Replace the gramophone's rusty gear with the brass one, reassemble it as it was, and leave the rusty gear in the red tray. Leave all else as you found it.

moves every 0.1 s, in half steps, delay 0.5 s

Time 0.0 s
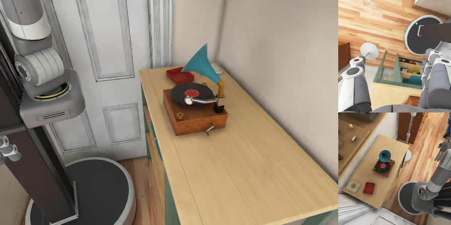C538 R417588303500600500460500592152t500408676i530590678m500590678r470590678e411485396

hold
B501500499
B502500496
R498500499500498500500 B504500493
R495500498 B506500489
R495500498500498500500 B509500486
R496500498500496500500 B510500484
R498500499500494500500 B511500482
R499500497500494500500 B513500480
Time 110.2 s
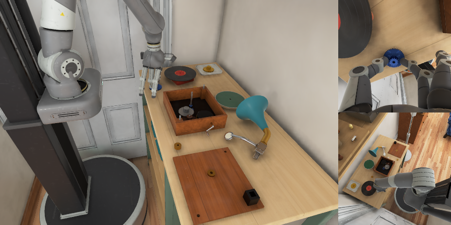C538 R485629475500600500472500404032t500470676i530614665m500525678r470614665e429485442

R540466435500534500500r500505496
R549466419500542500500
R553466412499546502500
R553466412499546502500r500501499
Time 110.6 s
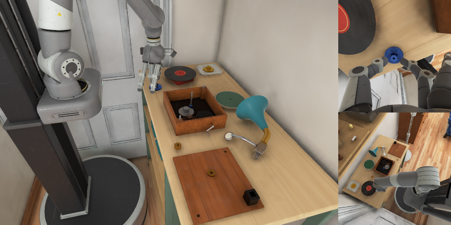C538 R486620473500600500470500405031t500471676i530624657m500525678r470621660e423483435

R554466413498546499500
R553466412498546499500
R553468412498544499500
R553474412498544499500
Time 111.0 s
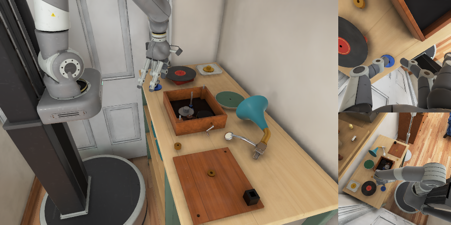C538 R496611456500600501442501419030t500472676i530624657m500525678r470625657e422482429

R554482413500546500500
R549500421500542500500
R537520438498532499500
R523538462498520499500e542514523
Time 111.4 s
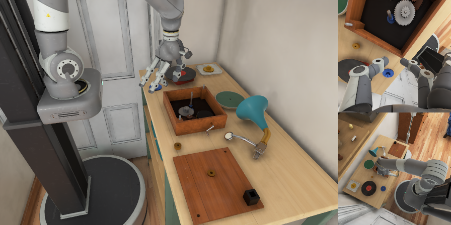C538 R508604436500600501417500444030t500472676i530624657m500525678r470625657e424482427

R510550483
R504544495498502499500
R500520500
hold
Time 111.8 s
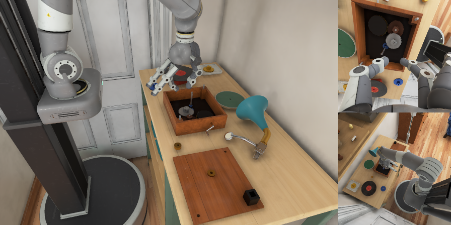C538 R517603420500600501405500470030t500472676i530624657m500525678r470625657e433484429

hold
R500500500
hold
hold
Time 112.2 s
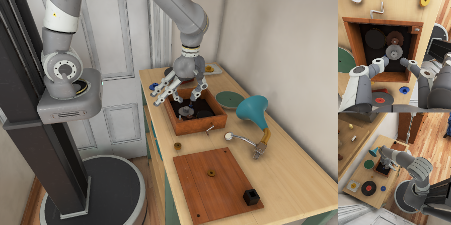C538 R519612417500600500403500476030t500472676i530624657m500525678r470625657e439487433

hold
R500518500
R500536500
R500540500
R501534498
